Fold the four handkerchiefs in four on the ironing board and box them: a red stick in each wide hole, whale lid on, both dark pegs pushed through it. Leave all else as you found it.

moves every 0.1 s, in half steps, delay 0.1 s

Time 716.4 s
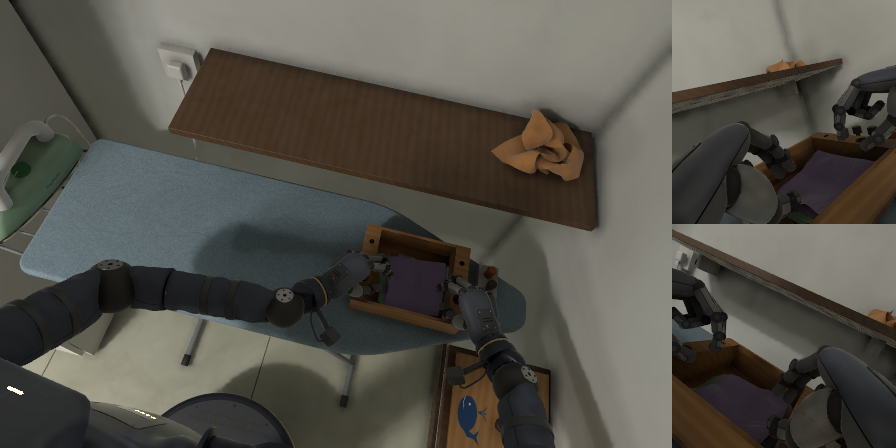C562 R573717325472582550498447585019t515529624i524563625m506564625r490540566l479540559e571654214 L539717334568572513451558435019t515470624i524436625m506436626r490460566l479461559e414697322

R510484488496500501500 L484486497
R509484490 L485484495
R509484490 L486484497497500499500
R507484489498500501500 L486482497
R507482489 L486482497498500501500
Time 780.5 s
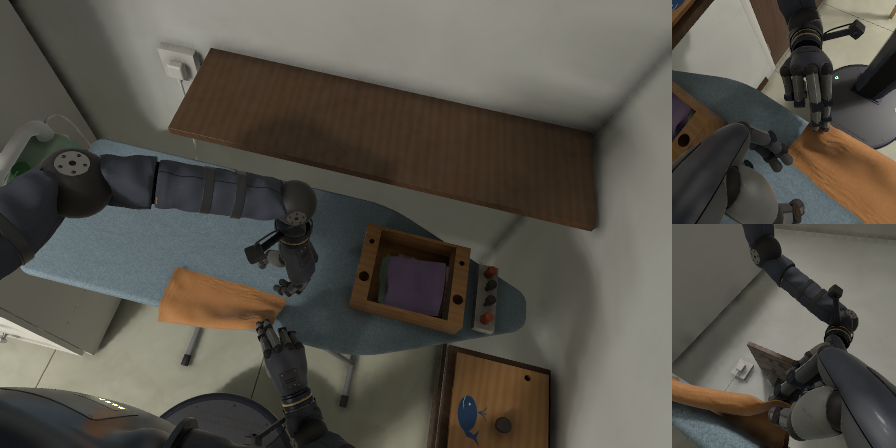C562 R482724312464530589490404528000t516538625i523551626m508550626r490543556l478542551e544679226 L485711333447583516437448558038t515480624i523427625m506426625r490460566l479461560e422635335

R495480508508502504500
R498488505
R499496503502500499500
R500500500
hold
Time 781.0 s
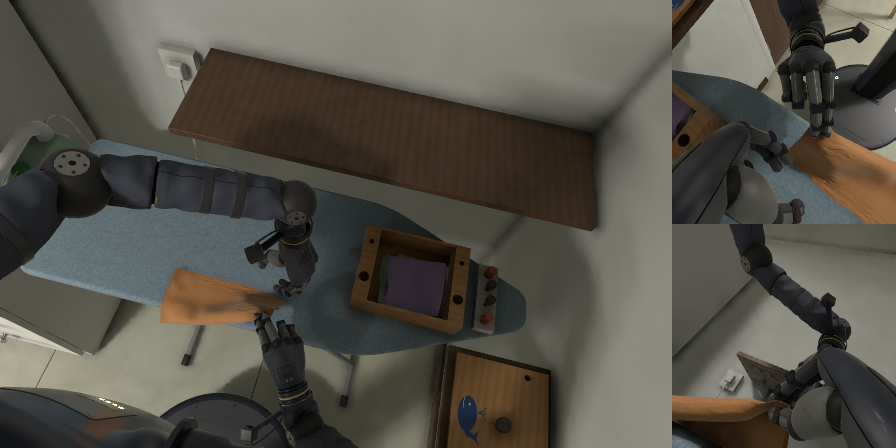C562 R481720313465525590491403523000t516538625i523551626m508550626r490543556l478542551e544679227 L485711333447583516437448558038t515480624i523427625m506426625r490460566l479461560e422635335

hold
L505504496t500507500i500493500m500493500
L511508489e509516490
L513512484e510524488
L515516482e509532484
L516518481e512534481
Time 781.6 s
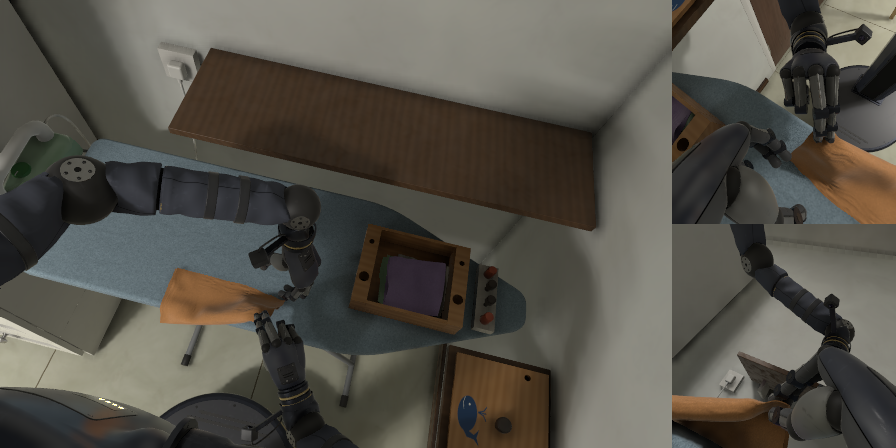C562 R481721313465525590491403523000t516538625i523551626m508550626r490543556l478542551e544679227 L487713331447583516437448558051t515486624i523420625m506420625r490460566l479461560e425639332

L513522482e512534481
L507524485e509530484
L501526487500498500500e501528487
L498530490e499532485
L497534491500500500500e500534483
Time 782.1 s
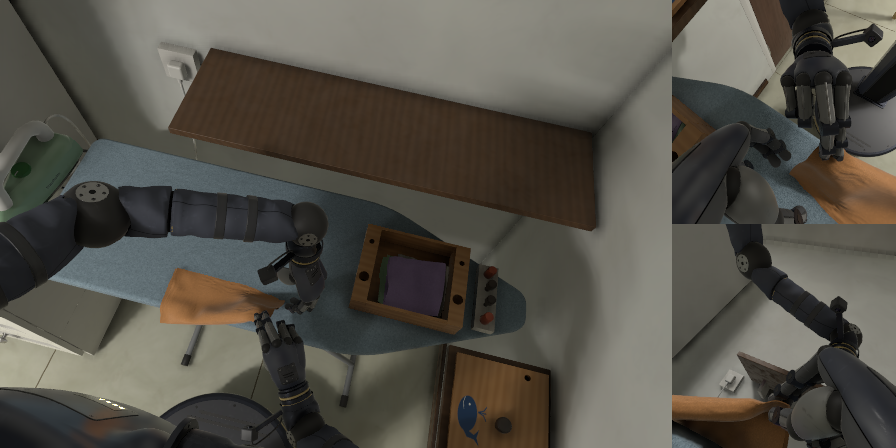C562 R481720313465525590491403523000t516538625i523551626m508550626r490543556l478542551e544679227 L489720326446583515436448557052t515487624i523420625m506420625r490460566l479461560e426648327

L497536491e499536481
L497534491e497534482
L495528491
L491520493
L484512497
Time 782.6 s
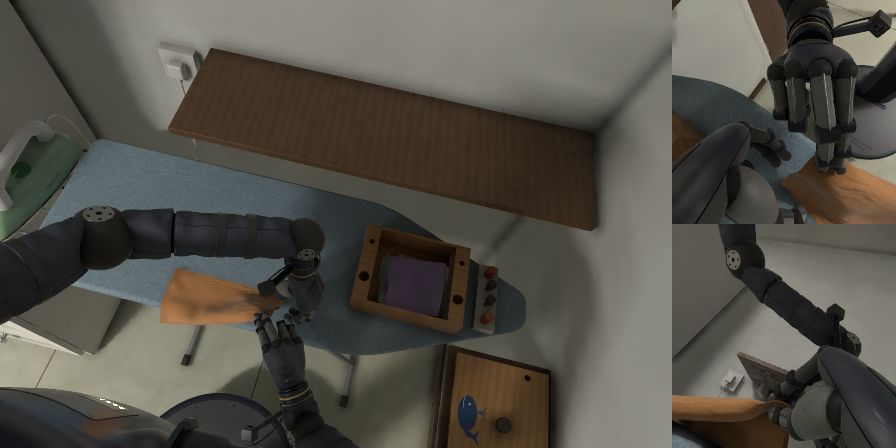C562 R481720313465525590491403523000t516538625i523551626m508550626r490543556l478542551e544679227 L488728324446583515436448557052t515487624i523420625m506420625r490460566l479461560e425655324

L475506503
L469502509
L467500514
L476500515
L487500516
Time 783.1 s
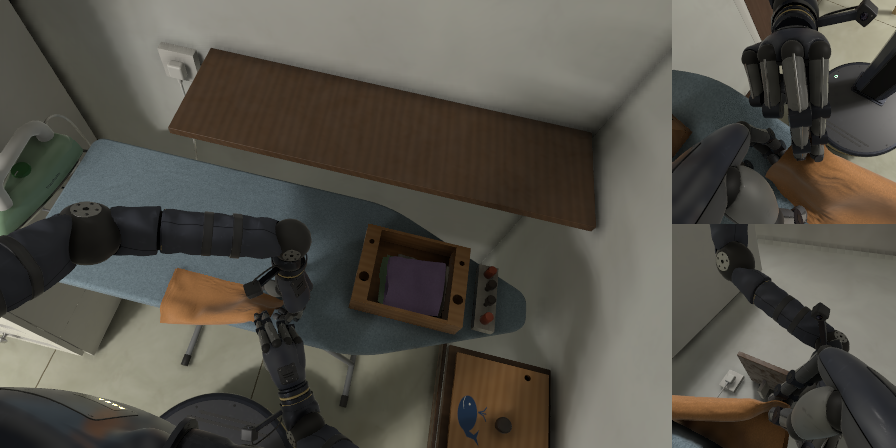C562 R481720313465525590491403523000t516538625i523551626m508550626r490543556l478542551e544679227 L481729326447583516436448557052t515487624i523420625m506420625r490460566l479461560e418657328

L496500517
L499500513
L500500506
hold
hold
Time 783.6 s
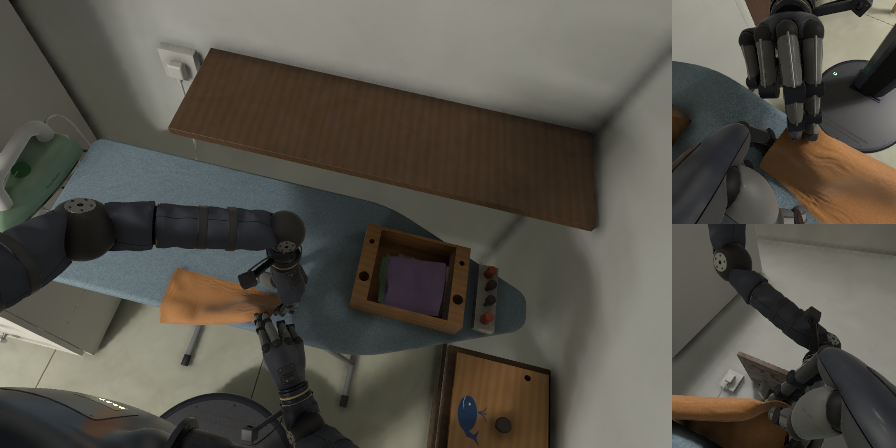C562 R481720313465525590491403523000t516538625i523551626m508550626r490543556l478542551e544679227 L480730329446583515436448557052t515487624i523420625m506420625r490460566l479461560e418656328

L502498506
L504498511
L505500513
L502500512
L502498512
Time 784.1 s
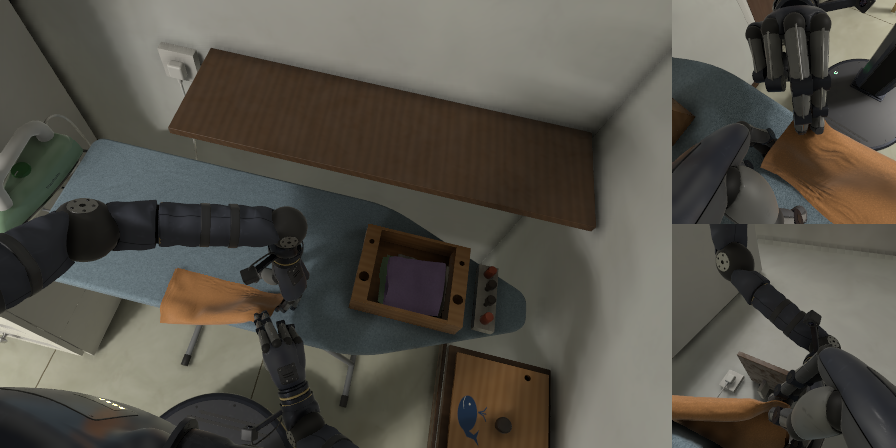C562 R481721313465525590491403523000t516538625i523551626m508550626r490543556l478542551e544679227 L481729332446583515436448557052t515487624i523420625m506420625r490460566l479461560e419656327

L502498512
L501500508
hold
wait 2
L503500497t500494500i500505500m500504500
L505502496
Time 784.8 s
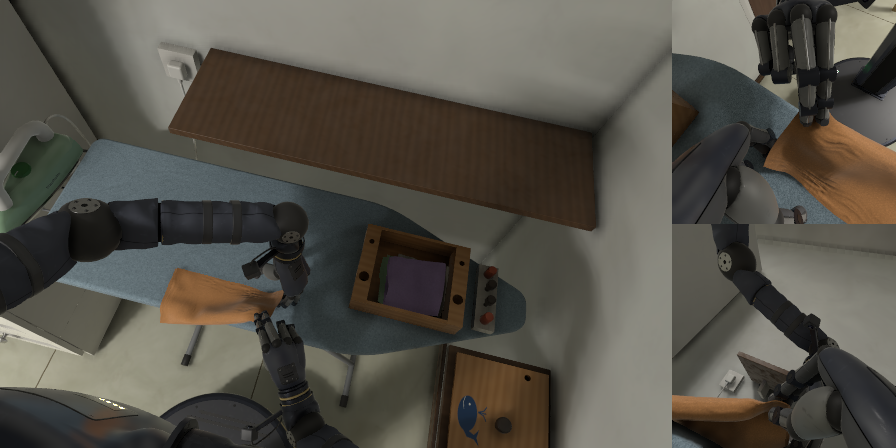C562 R481720313465525590491403523000t516538625i523551626m508550626r490543556l478542551e544679227 L481729333446583515436448557052t515487624i523420625m506420625r490460566l479461560e420655327

L505502496m500504500
L505500496t500496500i500504500m500504500
L505500496t500497500i500504500m500504500
L503502497t500497500i500504500m500504500
L503502497t500497500i500504500m500504500
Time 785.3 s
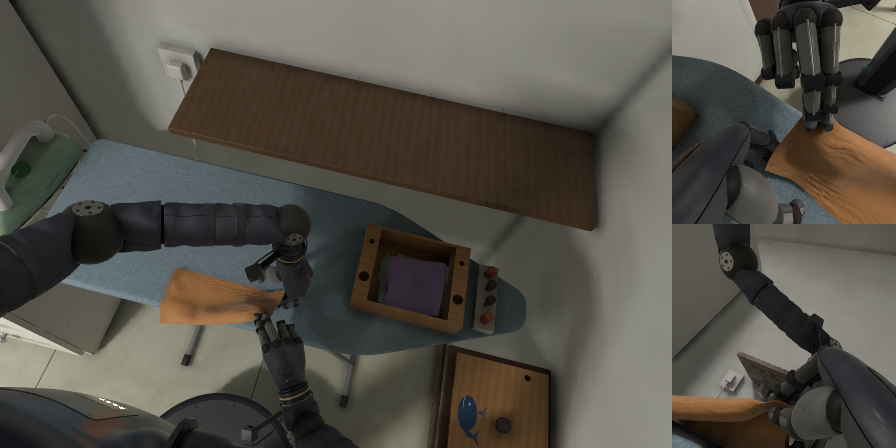C562 R481720313465525590491403523000t516538625i523551626m508550626r490543556l478542551e544679227 L483730332446583515436448557037t515479624i523428625m506426625r490460566l479461560e422655326

L503502497t500497500i500504500m500504500
L503502497t500496500i500504500m500504500
L503502497t500496500i500504500m500504500
L503500497t500496500i500504500m500504500
L502500495t500496500i500504500m500504500
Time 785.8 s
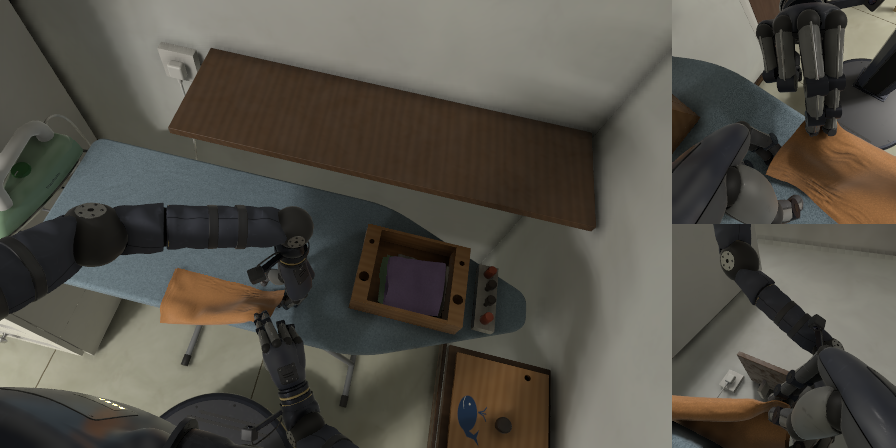C562 R481720313465525590491403523000t516538625i523551626m508550626r490543556l478542551e544679227 L484730331446583515436448557027t515474624i523434625m506432625r490460566l479461560e423656325

L502500495t500496500i500504500m501504500
L505502496t500496500i500504500m501504500
L505502496t500496500i500504500m500504500
Lt500496500i500504500m500504500
L503500497t500496500i500504500m500504500
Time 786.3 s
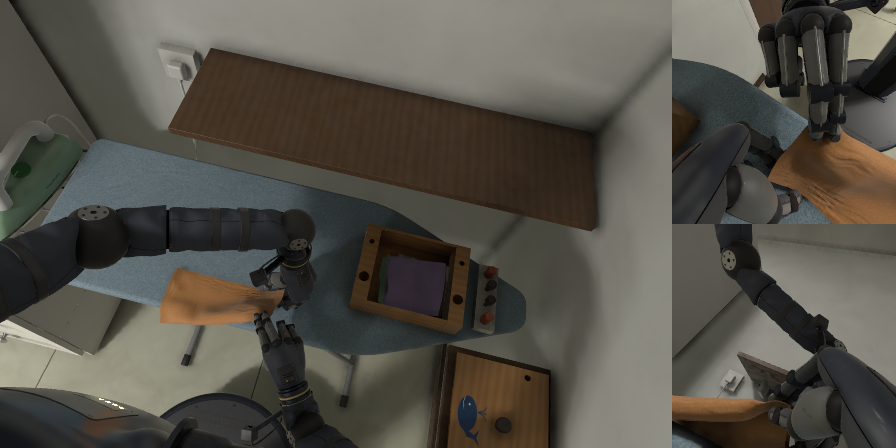C562 R481720313465525590491403523000t516538625i523551626m508550626r490543556l478542551e544679227 L485730330446583515436448557015t515469624i523440625m506439625r490460566l479461560e424656325

L503502497t500496500i500504500m500504500
Lt500496500i500504500m500504500
Lt500496500i500505500m500504500
Lt500496500i500505500m500504500
Lt500496500i500505500m500504500
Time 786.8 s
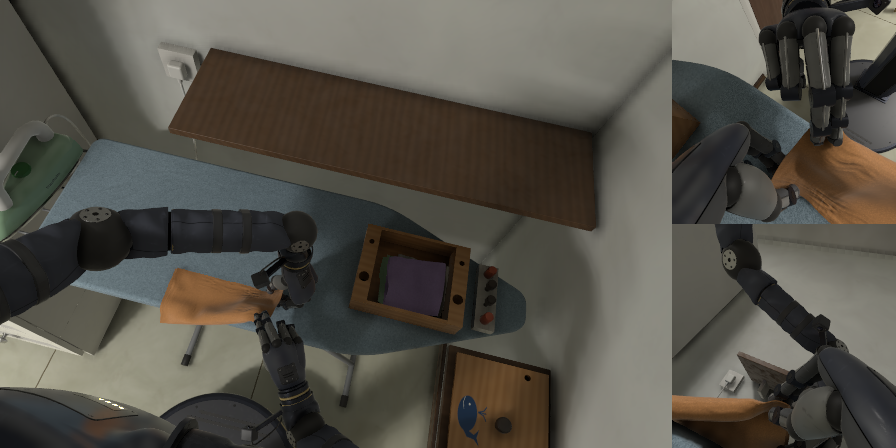C562 R481720313465525590491403523000t516538625i523551626m508550626r490543556l478542551e544679227 L485731330446583515436448557003t515463624i523446625m506445625r490460566l479461560e424656324

Lt500496500i500505499m500504500
Lt500495500i500505499m500504500
Lt500493500i500505499m500505500
Lt500492499m500505500
L500500500t500492497m499503498
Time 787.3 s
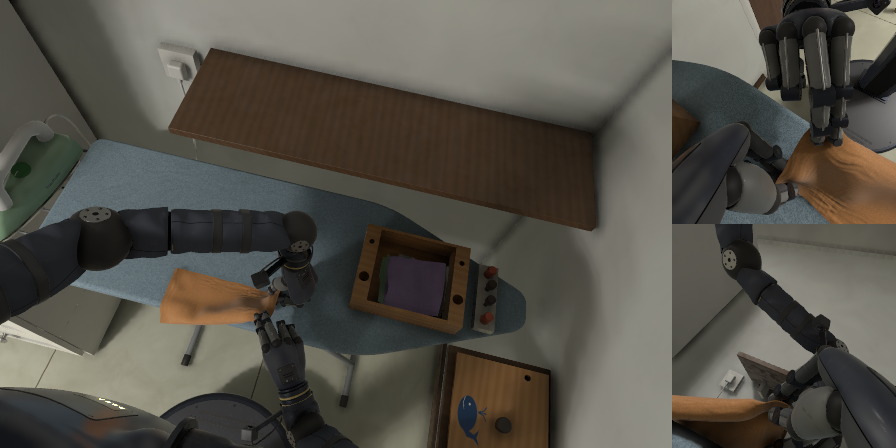C562 R481721313465525590491403523000t516538625i523551626m508550626r490543556l478542551e544679227 L485731330446583515436448557000t515461626i525449626m507449626r490460566l479461560e424656324

Lt501481494i497509497m499508496r500500498l500500498
Lt502473489i495513495m498512493r500500497
Re507498512 Lt503471488i495513494m498513493l501500497
Re516492530 Lr500500497
R500500500e520490542 L500500500r500500497l501499497
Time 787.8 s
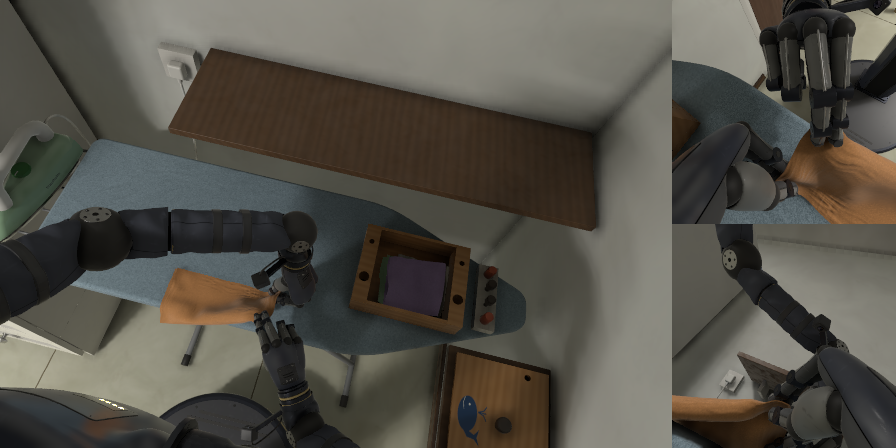C562 R481720313465525590491403523000t516538625i523551626m508550626r490543556l478542551e546679230 L485731330446583515436448557000t516460626i527450625m509449626r490460563l479461557e424656324

Re519490544
Re517490545 Lr500500497l500500498
Re512488544 Ll500500498
Re510488545 Lr500499497l500500498
Re509490546 Ll500499498
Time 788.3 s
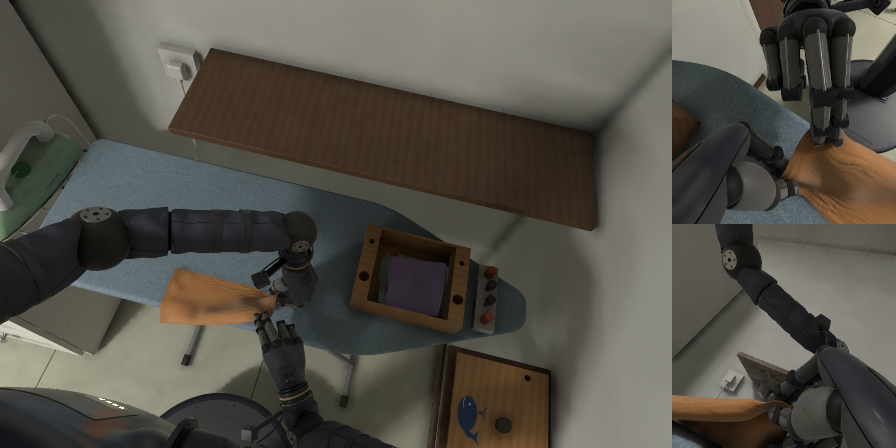C562 R481721313465525590491403523000t516538625i523551626m508550626r490543556l478542551e550676242 L486731330446583515436448557000t516460626i527451625m509449626r490460559l479460553e424656324

Re507490547 Ll500499498
Re505490547 Lr499499499
R498498501499500498500e504490539 L498494501l500499499
R494494500497500493500e507490514 L494484502499498496500r500499499
R489490498493500488500e513488495 L491472503495496491500r500499499
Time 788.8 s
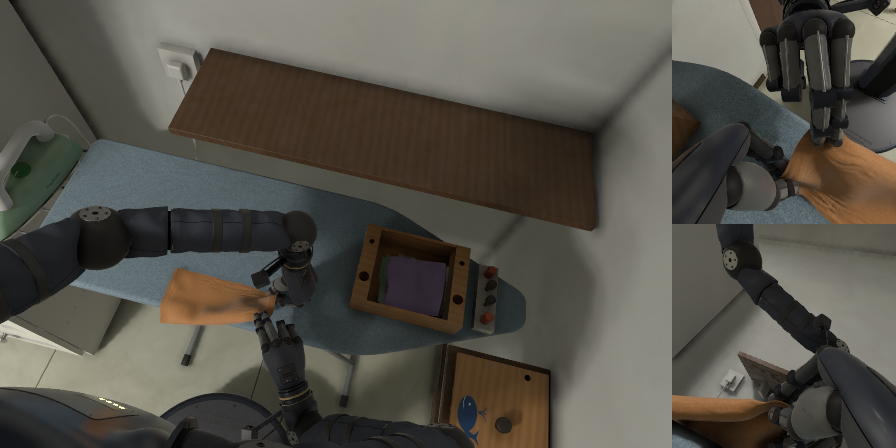C562 R480720313466526590489404524000t516538625i523551626m508550626r490543556l478542551e552673252 L485729330447584515436449557000t516460626i527451625m509449626r490458557l478459551e423656325

R482484498492500484500 L484464504493496488500
R478480499490498480500 L479460506491496486500r500499499
R475480503490498478500 L475460507490494485500
R473482502488500474500 L473462508489494483500e438496528
R468482501487502471500 L471466509487494481500e434498523
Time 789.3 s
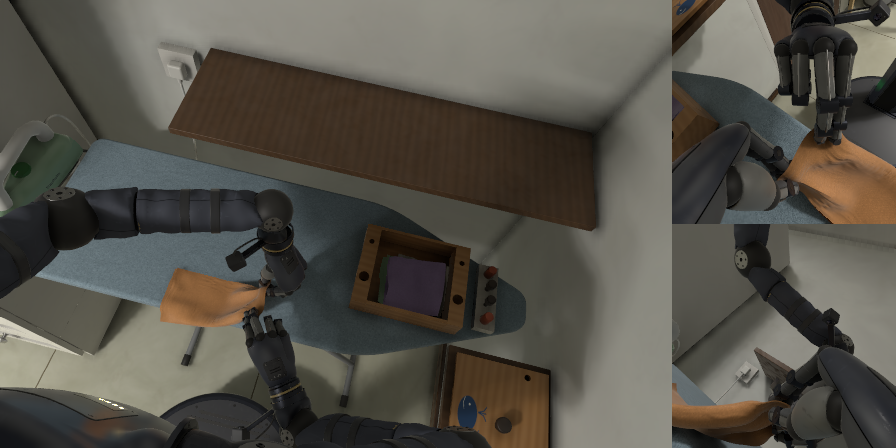C562 R475716314472541587471410533000t516538625i523551626m508551626r490543556l478542551e556668250 L480719331459591505427464558000t516460626i527451625m509449626r490457556l478458551e407655333

R467480502487502471500 L467470508486492480500
R465480503485502471500 L464474507486492480500
R465482503484502470500 L463478510486494480500
R462486501484502470500 L463484510485494478500
R462492501482502470500 L463490510485492478500i493513495
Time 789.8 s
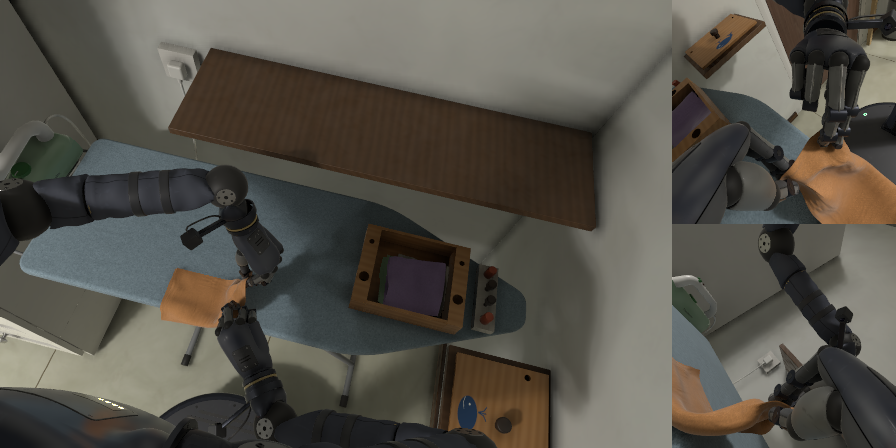C562 R466712315488558580448427545000t516538625i523551626m508551627r490543556l478542551e557667250 L471713332478597491418487556000t516459626i527450625m509449626r490457556l478458551e387658335

R463496503482502470500 L463496510486492480500
R463500503482504470500 L464500511486494480500
R463500505483504472500e465530537 L462502512488494479500
R462502506481504473500e457532544 L462502512488494479500
R462504506481506471500e448534545 L464504511488492479500
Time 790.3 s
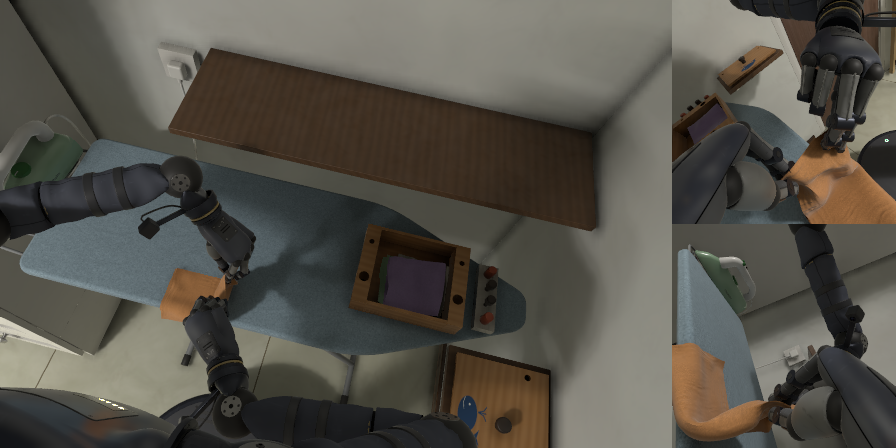C562 R457711316508571570433451556000t516538625i523551626m508551627r490543556l478542551e549674258 L462712334498598479415510551000t516460626i526450626m508450626r490457556l478458551e371663331

R463506505480506469500e440534546 L464504511488492479500
R463506503481506471500e436532547 L464504511488494479500
R465508504481506471500 L464506511488494479500
R465510504479504472500 L466508511488494479500
R466512506477504472500 L466512511488494479500
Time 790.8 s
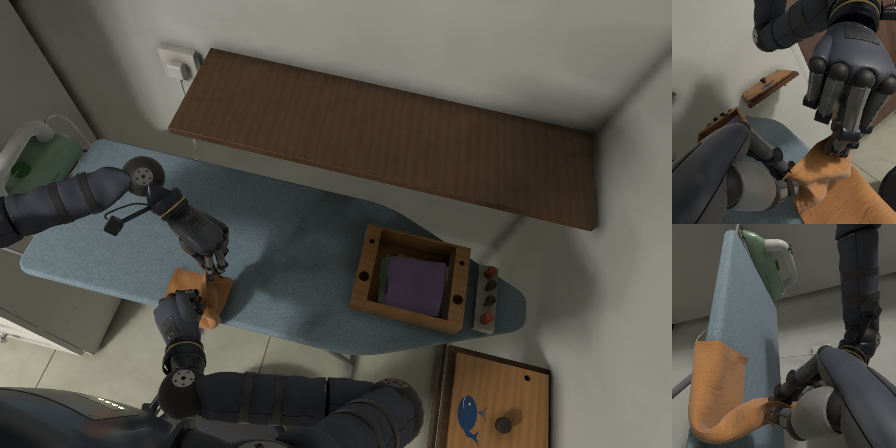C562 R448713318530577557426481565000t516538625i523551626m508552627r490543556l478542551e532682270 L453714335519593469416532543000t516460626i527450626m508450626r490457556l478458551e359668324

R468516506477506472500 L467516510488494479500
R468520506478506474500 L468520512490494480500
R468524506476506475500 L467524510490494480500
R470526505476506475500 L469526509488494479500
R474526503476504475500 L472526510488494479500
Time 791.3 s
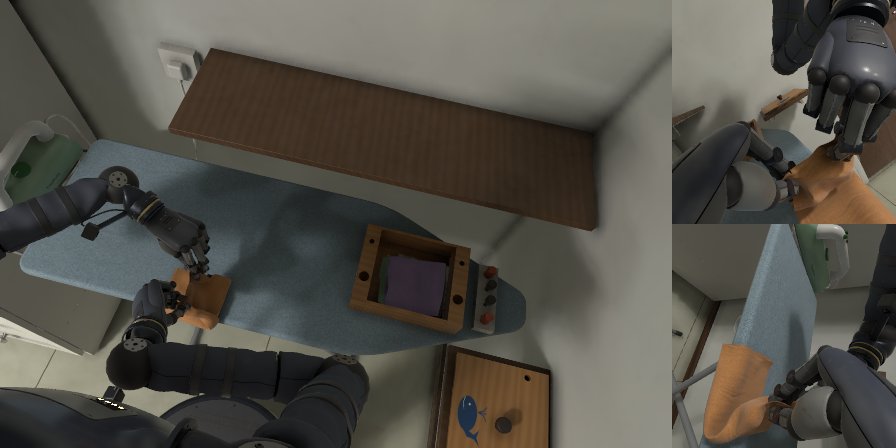C562 R440718319551577539427513567000t516538625i523551626m508551627r490543556l478542551e512686279 L445718337538584461422552535000t516460626i527450626m508450626r490457556l478458551e354674316

R476524505476504475500 L476524511490494480500
R478524504472504476500e439496525 L478522508491494482500e502510489
R482524503473502478500 L479522508490496485500
R482524503473500478500 L480522510490496485500
R480524503473502480500e447488524 L481522507493496486500
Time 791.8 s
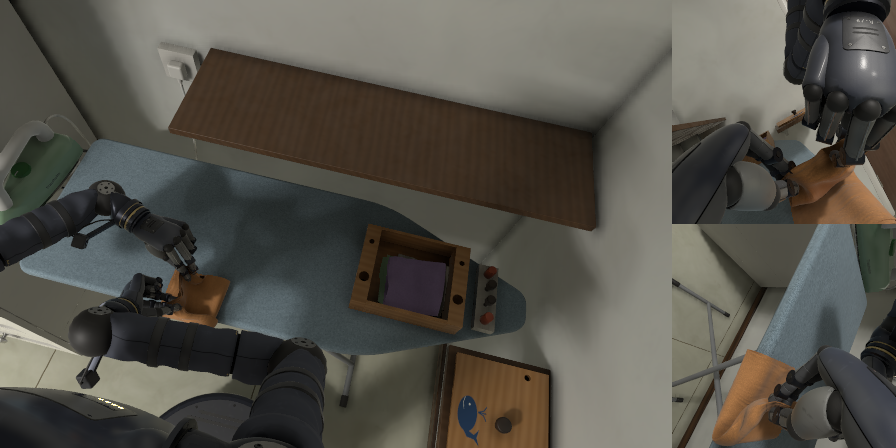C562 R434724321567571522434544560000t516538625i523551626m508551626r490543556l478542551e496685285 L440724338553572456430567526000t516460626i527450626m508450625r490457556l478458551e355677312

R480524503481504484500e450486521 L479522508493496488500
R481522501488504485500 L479520508495498491500
R483520500492504490500 L483518506498498494500
R489514498495504493500 L489514504499498496500
R497508497 L495506504
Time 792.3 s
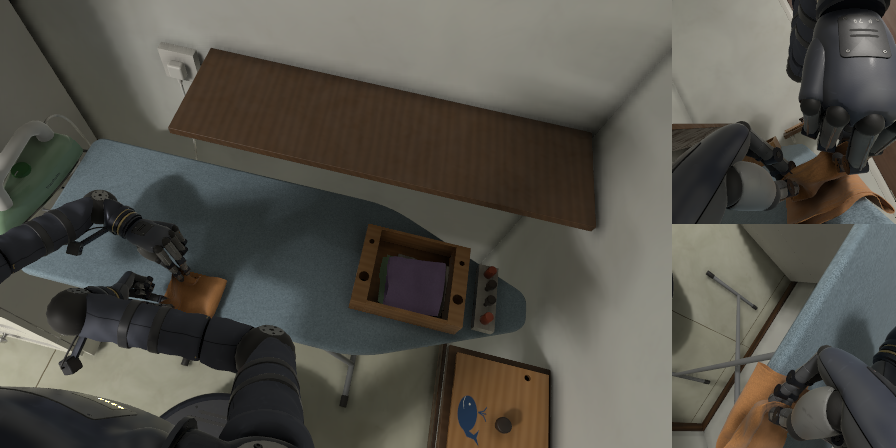C562 R429728322575565513440558556000t516538625i523551626m508551626r490543556l478542551e486683288 L435728339560566455435573521000t516460626i527450626m508450625r490457556l478458551e357679311

hold
hold
hold
hold
R500500500500500500500
hold
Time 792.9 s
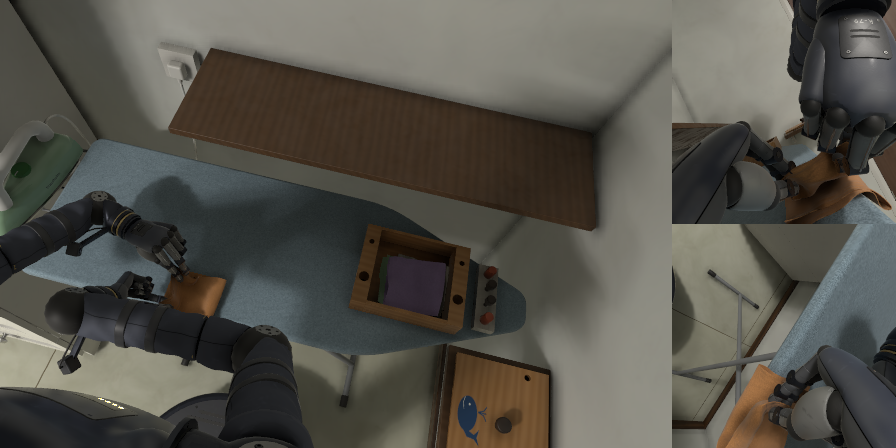C562 R429729322575565514440558556000t516538625i523551626m508551626r490543556l478542551e485683288 L435729340560566455435573521000t516460626i527450626m508450625r490457556l478458551e357679311

hold
hold
R502502495500504500500t502526489m497487493 L497504499t502473489m497511494
R502504493500506500500t501518493i499494497m498494495r500499502l500499501 Lt501482493i496506497m497505496r500501502l500501501
Rt500503497i501507500m498505498r500499504l501499503 L495504498t500498498i497496500m498495499r500501504l501502505
R499502496t499494499i500511499m498511499r500498509l501498508 L495504498t499508499i498489500m499488500r500502508l500501505
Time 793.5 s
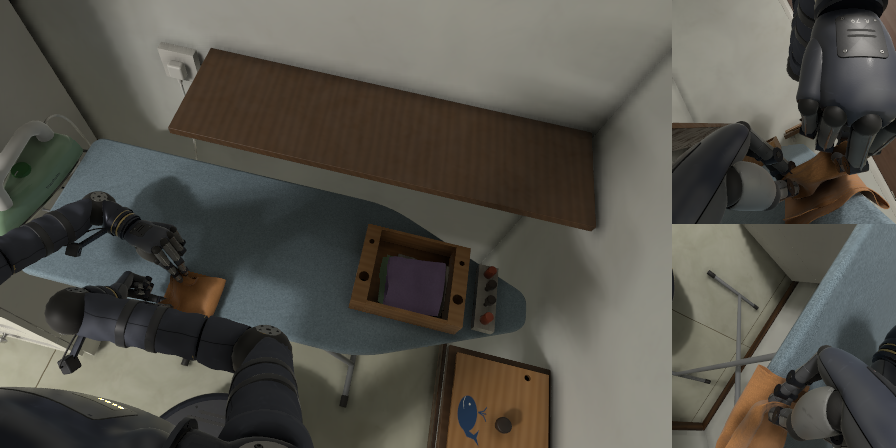C562 R429729322575565513440558556000t516538625i524552626m508552626r490543557l478541551e485683288 L435729339560566455435573521000t515459625i526448626m507449625r490458557l478459552e357679310

Rt499491500i499511500m499511500r500499505l500498505 Lt500511499i498488500m500488501l500501504
Rm500509501 Lt499511500i499490499m500490501
R503500501t500496500i500503500m500503500r500500502l500500502 Lt500505500i499496499m500497500r500500502l500500502
Lt500501500r500500502
Rm500499500 Li500501500m500501500
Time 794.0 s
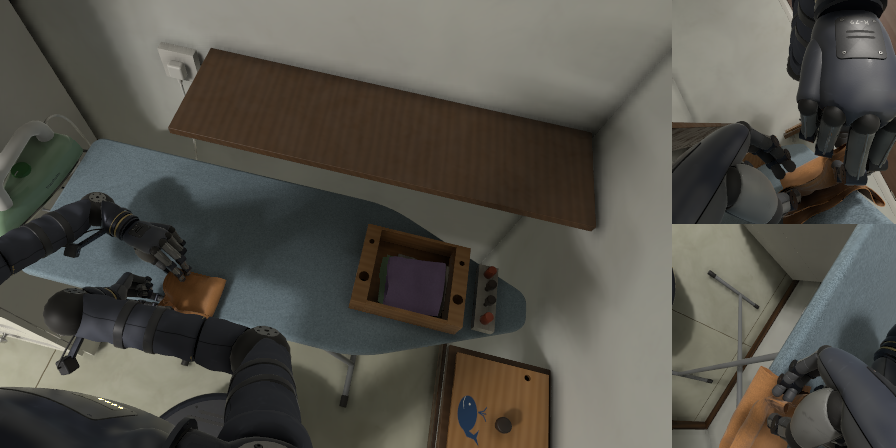C562 R429729321575565512441558556018t515530624i523563625m506564625r490541564l478539558e485683287 L434729339560566455435573521018t515470624i523436625m507436625r490460564l478460557e357679310

Rr500500502l500500501 Ll501500501
Rr500499501
Ri500499500r500499501
Ll500501501
hold
R499500498
R496498495498500501500 L494500502
R491498493497500503500 L487500505
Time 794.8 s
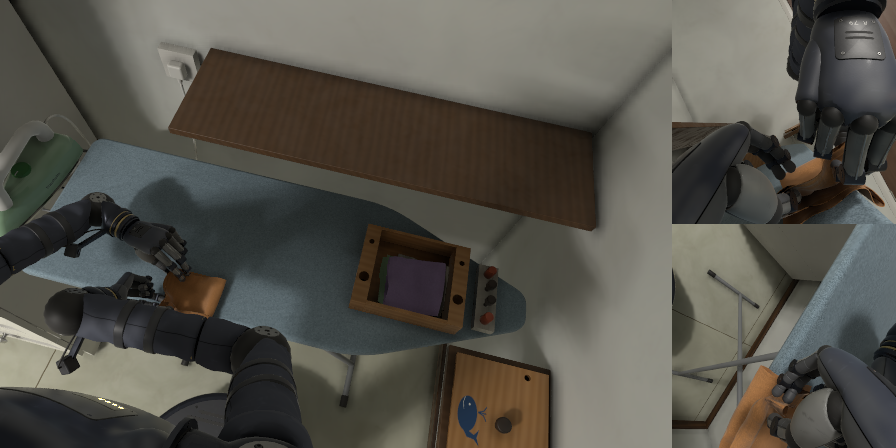C562 R429729321575565512441558556017t515531624i524562625m506563625r490540566l478539559e485683287 L434729339560566455435573521017t515469624i523437625m507437625r490460566l478461559e357679310

R488496490496502506500 L481498507
R487494488495502508500 L478498508
R486492484495502508500m500499500 L474496510
R486490484495502510500t501507498i500497499m500496498r500500499l501500499e501496504 L472494510
R486486484495502510500t501513496i499494498m500493497r500500497l501500497e504492511 L473492512
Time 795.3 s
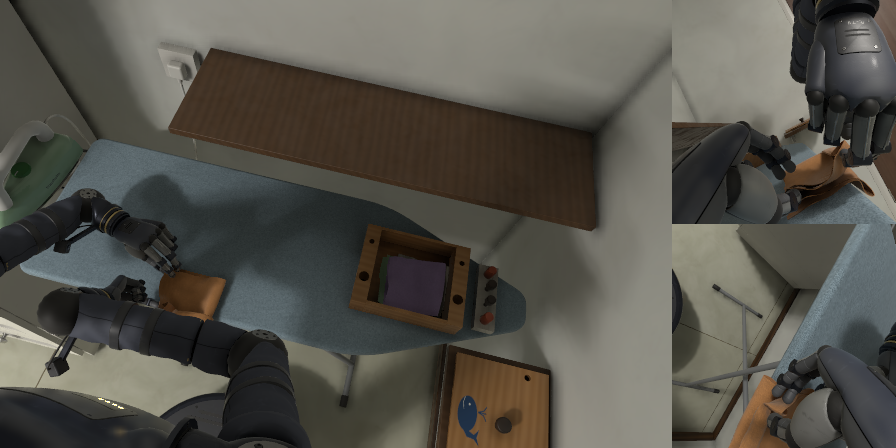C562 R425727317570571508438556555015t515532624i524562625m506562625r490540566l478539559e484683287 L427729342560566455435573521017t515469624i523437625m507437625r490460566l478461559e355678311

R488484485495502510500t500498500i500501500m500501500r499500500l501500501e505496509 L473490512
R491484488498504511500t499495502r500500501e510500503 L476488511501500504500
R497480491501506515500l500500502 L480486510500498506500
R503478490503506514500m500502501 L480482510501496508500
R507478491505506513500e526498505 L482480509501496508500
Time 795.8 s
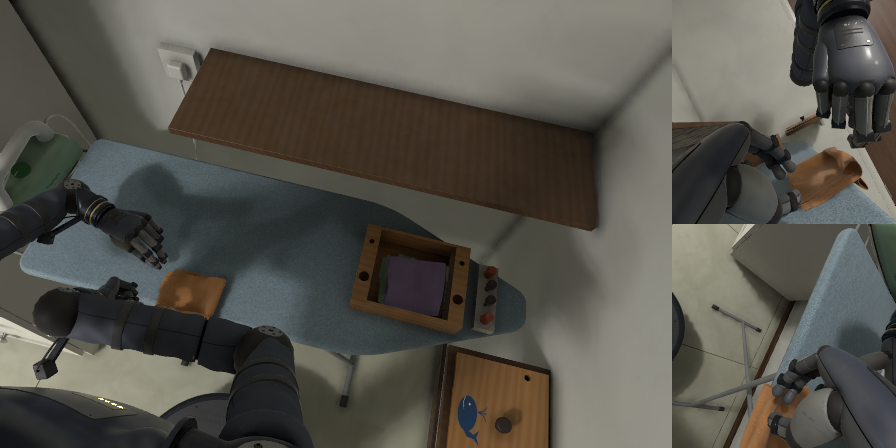C562 R423723314561579505433548557016t515531624i524562625m506563625r490540566l479539560e487683287 L421725345558569456432570520017t515469624i523437625m507437625r490460566l478461559e350675311

R509476490505506513500e531492514 L482476509502494510500
R511474489503506514500e531494510 L485476510502494510500
R513476489503506514500e529498504 L486476507501496508500
R514478491502506512500e526496505 L489478504500496506500
R511482494501504508500e521492509 L493482503501496504500
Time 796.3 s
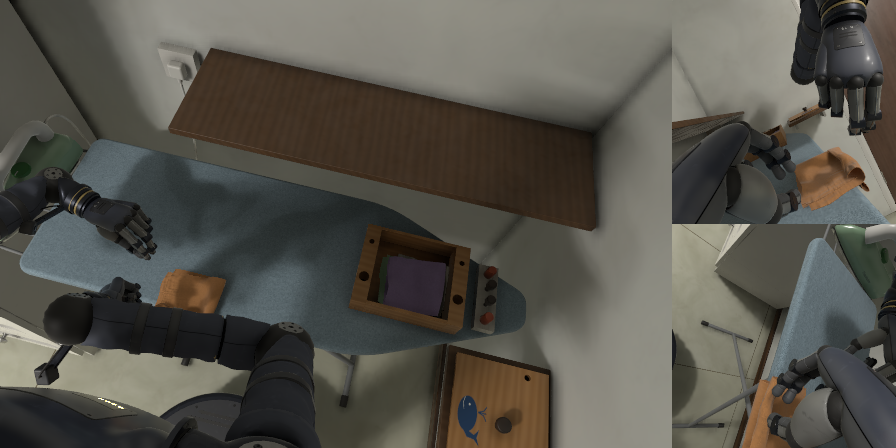C562 R425716311551586505431537562017t515531624i524563625m506563625r490540566l479539560e496682289 L416719347554574460425564518017t515469624i523437625m507437625r490460566l478461559e342671310

R507488495501502504500e514490510 L497488503501498504500
R503494497e507494506 L499494503
R502498499500500500500e503498503 L500498500
hold
R500500500
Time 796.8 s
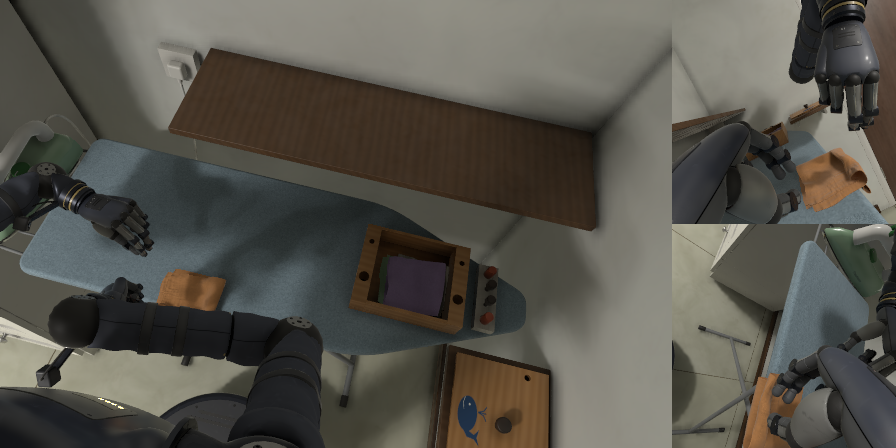C562 R426715311549587505431536563017t515531624i524563625m506563625r490540566l479539560e498681291 L416718348553575460424563518017t515469624i523437625m507437625r490460566l478461559e340670310

hold
L500500500
R502500499501500502500t500495500i500505500m500504500 Lt500497500i500503500m500503500
R506498500503500507500t500487500i500513500m500513500 L502498499501498502500t500497499i500501500m500502499
R515494499507502512500t500479500i500520500m500520500 Lt501489497i500504499m499505498r500500498l501500499
R521492499509502518500t500475500i500525500m500525500 L506496498501498504500t500499500i501500500m500501500r500500501l501500500
R526492497512500521500t500477500i500523500m500523500 L507496497502496506500t500493498i500504499m500504499r500500499l500500499
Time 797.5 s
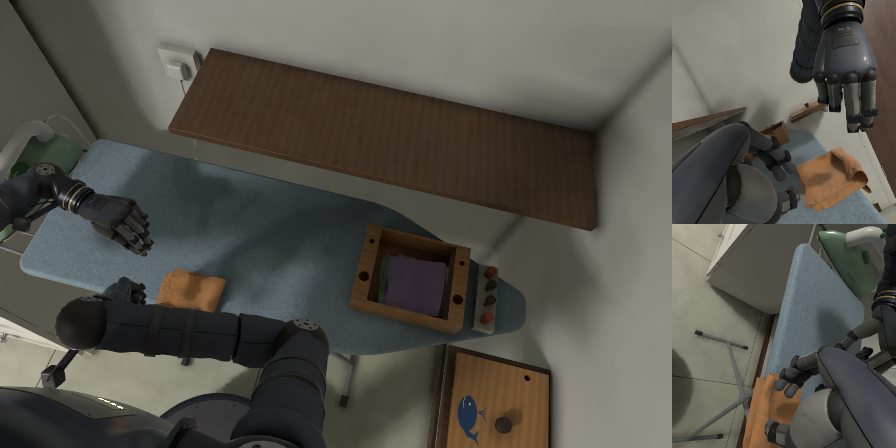C562 R428714311543590508429529565047t515516625i524578625m507578625r490540566l479539560e504681289 L416717348552576461423562517008t516463623i523440625m506441624r490460565l479461559e339669309

R531492497513500523500 L507498497503494507500t501488496i499507498m500506498r500500497l500500498
R530494495514502527500i500506500m500507500 L507498497505496507500t500501500i499500500m500500501r500500501l500500501
R528496496514502527500 L507496497505496507500t500497500i499502500m500502500r500500499l500499500
R528496494514500527500 L507496497503494507500t499510504i501496502m500496502r500500502l500500502
R526498495515500529500 L507498497503494507500i501498501m500497501
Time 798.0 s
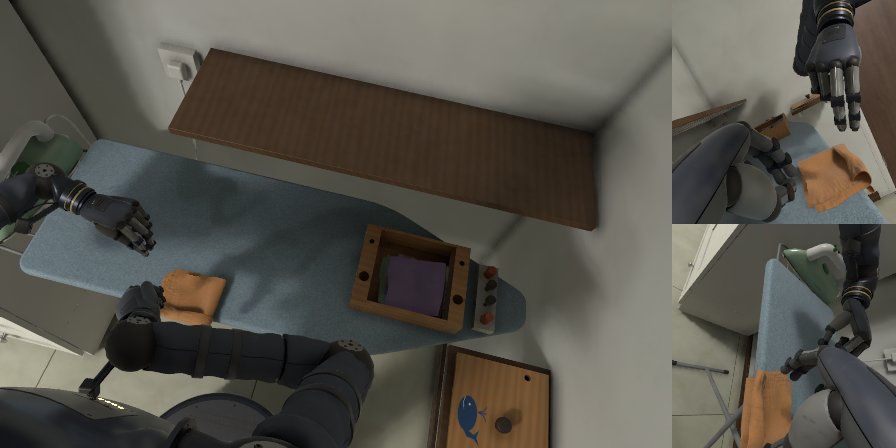C562 R435713311521596519426503567085t515497624i524597625m507597626r490540566l479539560e524682279 L418717347549580466419556515001t516459622i523443624m506444624r490460565l479461559e336668308

R524500491514502527500 L509498497505496507500
R522502490516506526500 L511498496505496507500
R522504490518508525500 L509498497503494507500t500501500
R521508488517508523500e543496437 L509500497503494507500
R519510489517510523500e536496437 L509500495503496507500e491490503
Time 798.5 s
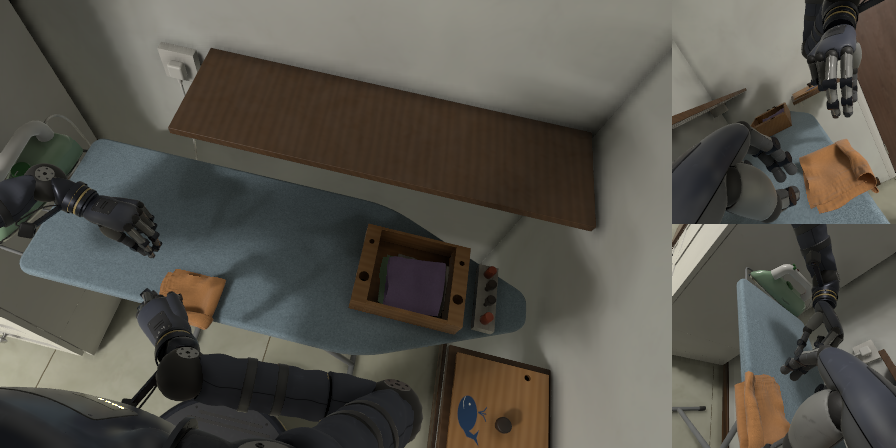C562 R440713309499594534432474569085t515497624i524597625m507597626r490540566l479539560e539681262 L420716347545585471414550513010t515466625i524441625m506441625r490460566l479461560e334667307

R519514489517510523500 L509500495503496507500
R519518489517510523500 L509500497503494507500
R519520489519510523500 L511500496503494507500
R517520489519510523500 L512500493502496506500
R515524490519510523500 L513500495502496506500
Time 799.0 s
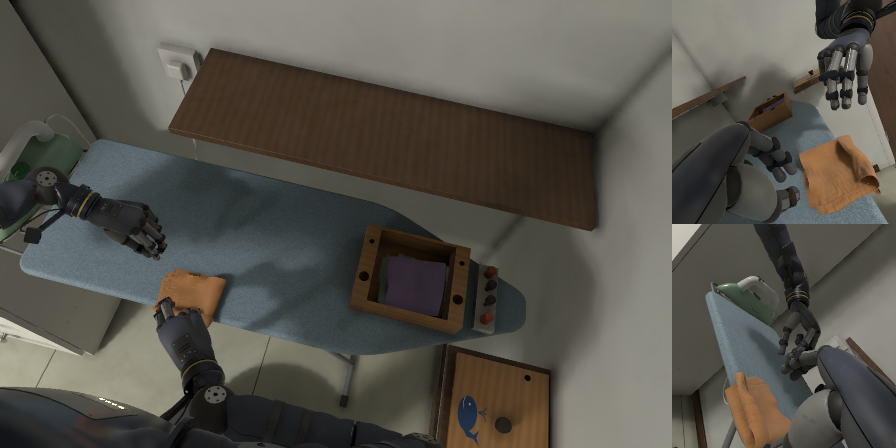C562 R445717306483585550447450568085t515497624i524597625m507597626r490540566l479539560e545680243 L423717345540588475410543510010t515466625i524441625m506441625r490460566l479461560e332665307

R514526493519510523500 L515500494503496507500
R512526493517510523500 L515502494502494510500
R509528497518512521500 L516504492502494510500
R508536499517516517500 L519504489503492509500
R507544502518518513500 L523508487504490511500
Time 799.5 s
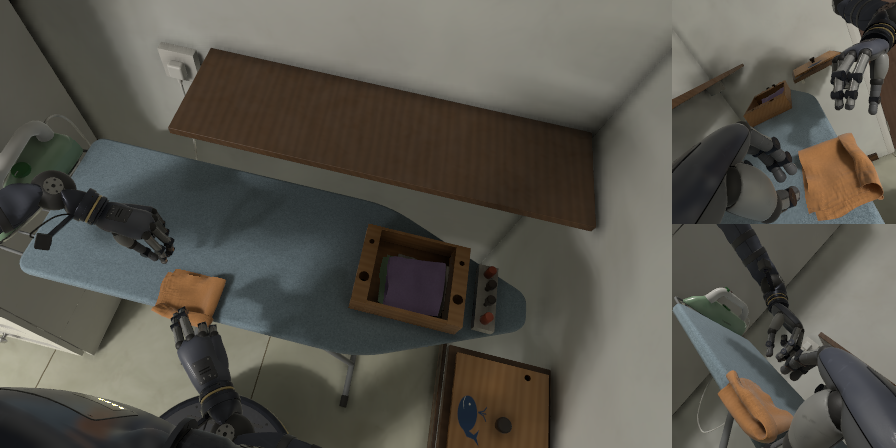C562 R448724305473571565466430562085t515497624i524597625m507597626r490540566l479539560e541683232 L427718344533592479407535506010t515466625i524441625m506441625r490460566l479461560e332664308

R508550504517520511500 L527514486505490513500
R508550505515520511500 L530518484505490513500
R508538510514516510500 L529518487505490513500
R506524517512514508500 L527518488502490512500
R502510533506510504500 L526518488502492510500
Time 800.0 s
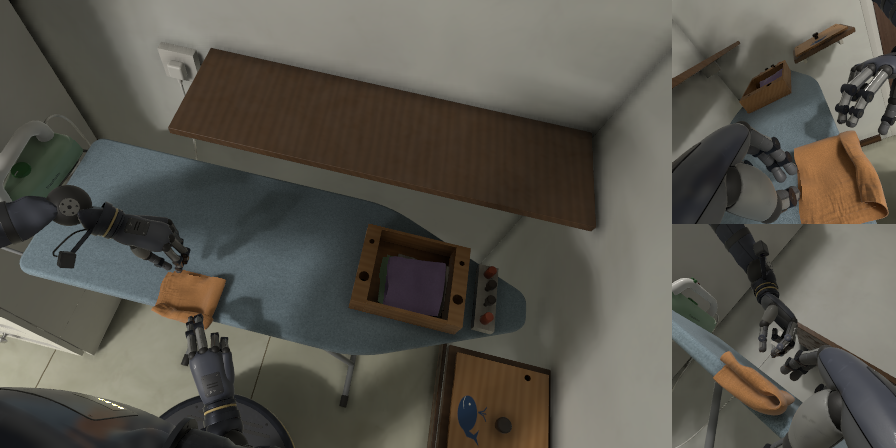C562 R450735307478557579484418555085t515497624i524597625m507597626r490540566l479539560e530689233 L434722340524596485403524498010t515466625i524441625m506441625r490460566l479461560e334664310

R498502546 L524520489500494506500
R495500544500500500500 L520524490500496506500
R496504534 L514526493500496506500
R496512518 L511524496
R500522506 L507522495
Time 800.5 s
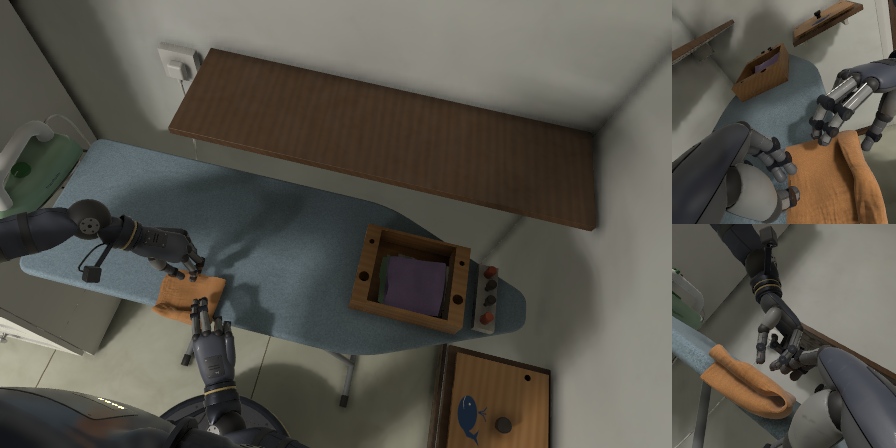C562 R450737317479556580487417554085t515497624i524597625m507597626r490540566l479539560e527691238 L439728338518597487402517494010t515466625i524441625m506441625r490460566l479461560e338668311

R499526498 L501518497e504502500
R499522498 L499514498
R500512500
L502502499
hold
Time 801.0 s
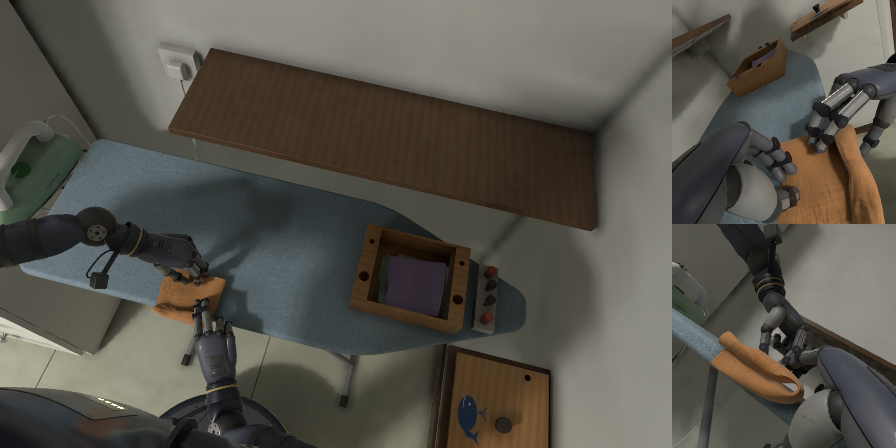C562 R450742317479556580487417554085t515497624i524597625m507597626r490540566l479539560e525692239 L440732337518597487402517494010t515466625i524441625m506441625r490460566l479461560e339668311

hold
hold
L500502500
hold
L500502500
L500502500
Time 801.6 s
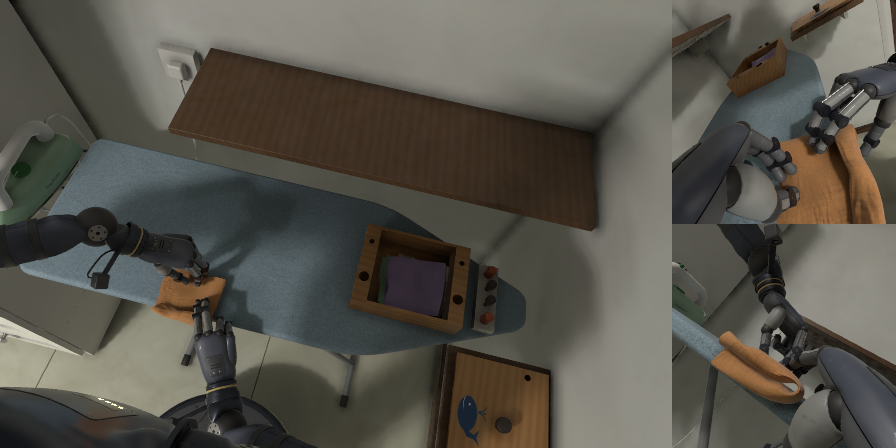C562 R450742317479556580487417554085t515497624i524597625m507597626r490540566l479539560e525692239 L440732337518597487402517494010t515466625i524441625m506441625r490460566l479461560e339668311

hold
L500502500
hold
hold
hold
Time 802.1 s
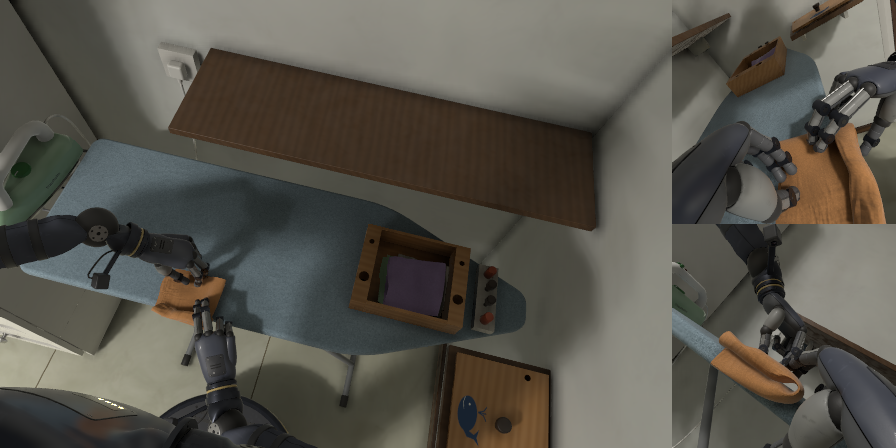C562 R450742317479556580487417554085t515497624i524597625m507597626r490540566l479539560e525692239 L440733337518597487402517494010t515466625i524441625m506441625r490460566l479461560e340669311

L501500497
L501502497
L500502500
hold
L500500500
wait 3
R499502498502500499500t500508500i500491500m500492500 L500502500
R498502494504498500500t500512500i500488500m500489500
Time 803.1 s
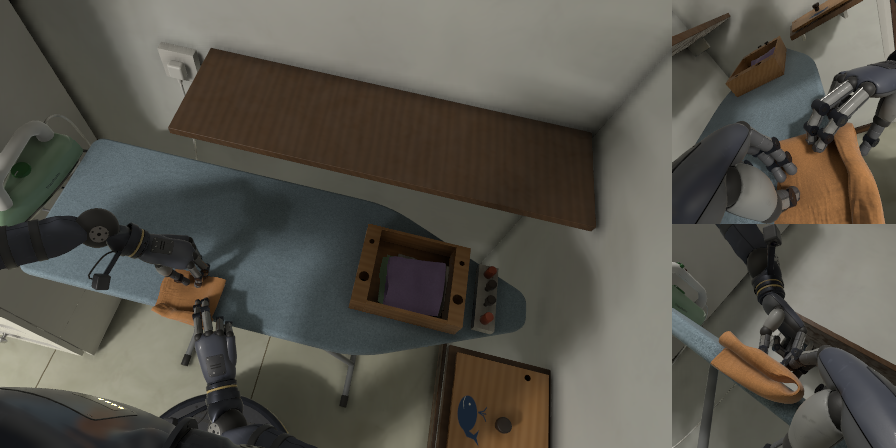C562 R450742317479556580487417554085t515497624i524596625m507597626r490540566l479539560e525692239 L440733337518597487402517494010t515466625i524441625m506441625r490460566l479461560e340669310

R498500494504498500500i500488500m500489500
R499500496504498500500t500510500i500488500m500488500
R499500496504498500500t500510500i500488500m500488500 L500502500
R499498496505498502500t500510500i500488500m500488500
R499498496t500510500i500493500m500488500
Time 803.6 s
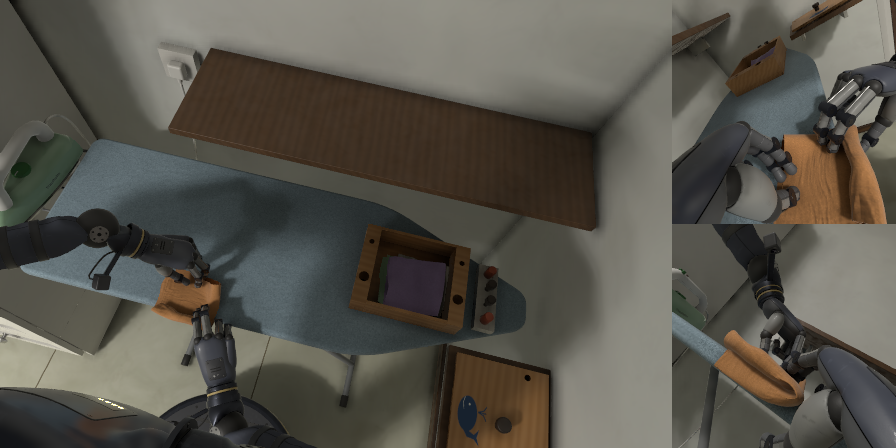C562 R449742316478552583486415550050t515514625i524578626m507580626r490540566l479539560e524692239 L440733337518597487402517494010t515466624i524441625m506441625r490460566l479461560e340669310

R498500494503498501500t500509500i500494500m500494500
R498500494504498500500t500503500i500499500m500493499
R498500494504498500500t500503500m500497499
R498498494504498500500t501504499i499494499m499493498 L500502500
R498498494504498500500t500502500m500495499
